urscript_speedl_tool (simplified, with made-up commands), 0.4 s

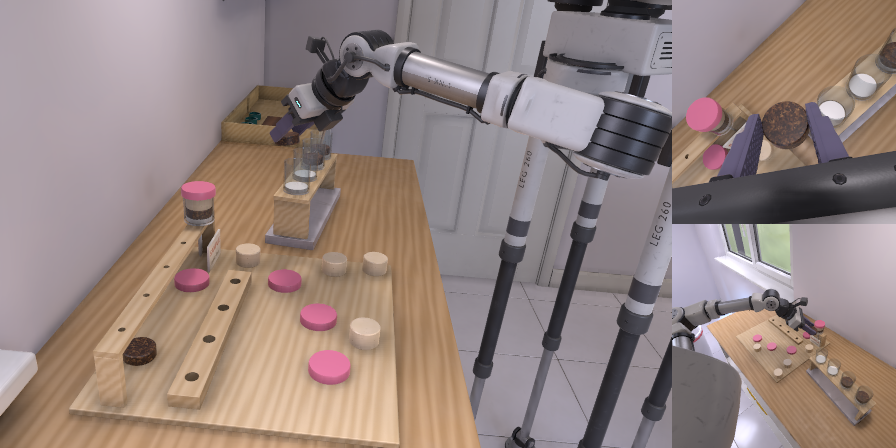R -65 268 958, -54 69 49, 66 -2 75, 42. Base. Camera 515, 3 42 91, 100 -7 0

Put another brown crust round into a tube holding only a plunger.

speedl(in_tool([0.032, 0.233, 0.086, -0.43, 0.26, 0.44]), a=5)
rq_move(171)
set_base([0.000, 0.000, 0.000])
